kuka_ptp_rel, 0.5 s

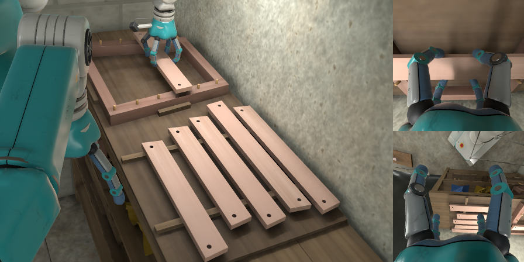R joints 92 21 -62 112 96 -100 20, 289 12 1061, 0 0 -100, 0 100 0, 126, tips 0 -73 123, 72 0 123, 0 72 123, -72 0 123. L joints 47 113 -105 80 133 -45 -48, 166 748 875, -2 0 -100, -100 7 2, 70, tips 0 42 123, 42 0 123, 0 -42 123, -42 0 123. Torso joints 469. Base. Camera 543 -377 1508, -17 78 -60, 96 28 9

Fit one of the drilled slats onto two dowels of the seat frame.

R: PTP_REL {A1 0.06, A2 -0.12, A3 -0.04, A4 -0.19, A5 -0.01, A6 -0.01, A7 -0.05}
L: PTP_REL {A1 -1.09, A2 -2.22, A3 -0.96, A4 -1.43, A5 1.93, A6 1.80, A7 -1.21}
L: GRIP(54.9)
